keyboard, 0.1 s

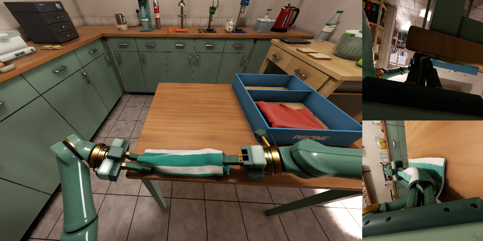R 112 354 172, -89 42 19, 45 88 18, 9. L -105 371 167, 94 34 -4, 3 2 100, 16. Base. Head 3 46. Camera 396, 0 72 70, 100 0 0

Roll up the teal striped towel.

R> f1 x3 L> x7
